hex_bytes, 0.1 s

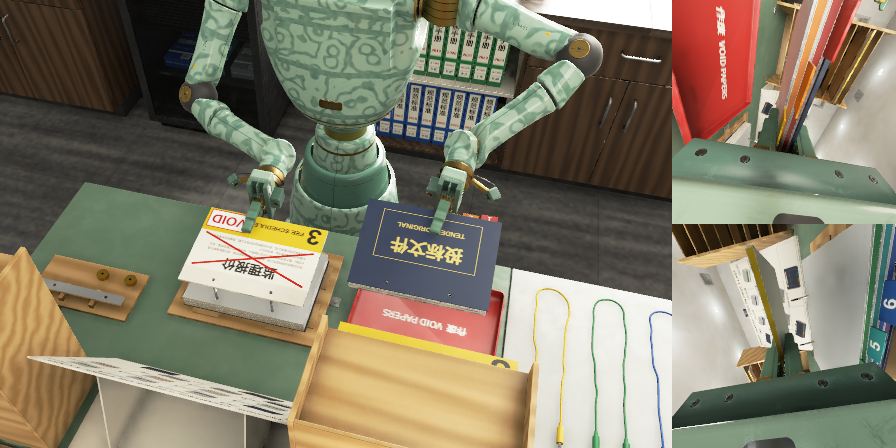R -185 1036 899, -25 9 -96, 2 100 9, 5. L 195 976 840, -38 23 -90, -6 -97 -22, 17. Base. Camera 1147, 0 75 66, 100 0 0

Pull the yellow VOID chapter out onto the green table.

800800800800800800FF3800800800800800800FF9800800800
